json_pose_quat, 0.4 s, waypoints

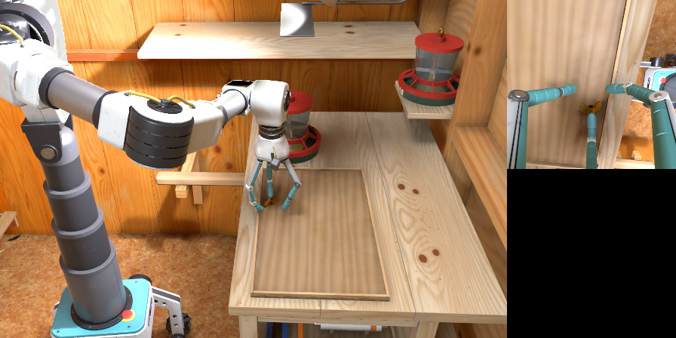R 546 -142 36, 0 0 -100, -87 50 0, 55, tips 0 -34 199, 29 17 199, -29 17 199. Base. Camera 449 -1154 840, 4 82 -57, 100 -7 -2
{"arm": {"position": [0.546, -0.142, 0.036], "rotation": [0.000, 0.500, -0.866, 0.000], "gripper": 0.055, "thumb": [0.000, -0.034, 0.199], "index": [0.029, 0.017, 0.199], "middle": [-0.029, 0.017, 0.199]}, "base": [0.000, 0.000, 0.000]}

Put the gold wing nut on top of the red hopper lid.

{"arm": {"position": [0.547, -0.138, 0.032], "rotation": [0.005, 0.503, -0.864, 0.006], "index": [0.029, 0.016, 0.199], "middle": [-0.030, 0.017, 0.199]}}
